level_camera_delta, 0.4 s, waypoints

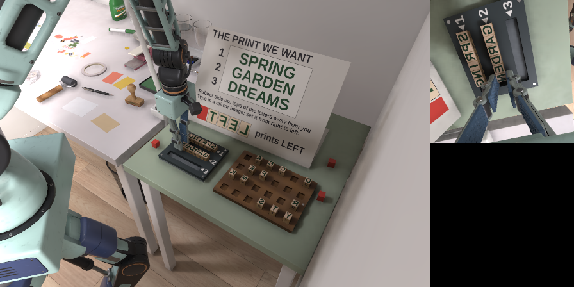R -103 631 639, 0 100 0, -55 0 -83, 17. Base. Camera 673, 0 71 70, 100 1 0

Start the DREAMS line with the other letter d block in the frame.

R500500500500500500511 B500500500
